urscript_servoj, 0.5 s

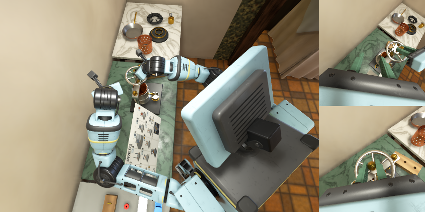R joints 111 -6 -62 57 -135 74 34, 693 103 1115, 65 29 -71, 40 -92 -1, 22. L joints 108 42 -43 95 -117 97 27, 622 275 1210, 66 -14 -74, -22 -98 -1, 46. Torso joints 429. Base. Camera 217 279 1801, 30 -22 -93, -59 -81 0
servoj([1.9303, -0.1082, -1.0759, 1.0026, -2.3487, 1.2921, 0.5962]) # right
rq_move(203) # right
servoj([1.8785, 0.7315, -0.7465, 1.6641, -2.0355, 1.6917, 0.4683]) # left
rq_move(148) # left
set_torso([0.429])
set_base([0.000, 0.000, 0.0000])

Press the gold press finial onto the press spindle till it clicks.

servoj([1.9212, -0.1068, -1.0849, 1.0025, -2.3544, 1.2855, 0.5945]) # right
rq_move(255) # right
set_base([0.000, 0.000, 0.0001])
